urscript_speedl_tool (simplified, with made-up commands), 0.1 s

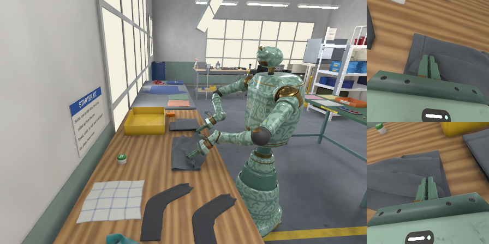R 133 628 1449, -81 58 -7, -8 1 100, 4. L 60 649 1085, -77 63 -5, -7 0 100, 4. Base. Camera 1518, 1 36 93, 100 -2 0

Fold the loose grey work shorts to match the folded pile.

right: speedl(in_tool([-0.024, 0.003, 0.005, 0.00, 0.00, 0.00]), a=5)
right: rq_move(253)
left: speedl(in_tool([-0.007, 0.006, 0.002, 0.01, 0.07, 0.01]), a=5)
left: rq_move(251)
set_base([0.000, 0.000, 0.00])
